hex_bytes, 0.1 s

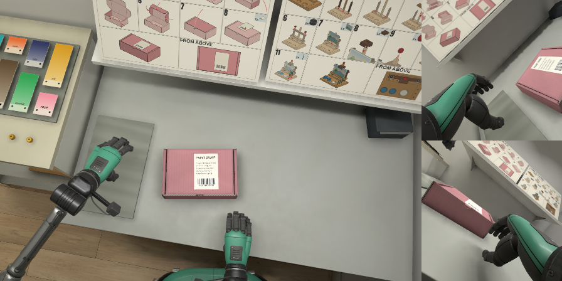R 63 1166 92, 4 78 62, 5 -62 78, 41, tips 15 19 124, 21 75 126, 4 76 125, -12 75 122, -28 78 109. L -253 1026 255, 11 97 23, -41 25 -87, 73, tips 15 -3 124, 21 -90 125, 4 -91 125, -13 -91 121, -28 -92 108. Base. Camera 2018, 0 95 30, 100 0 0

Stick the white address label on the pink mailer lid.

done
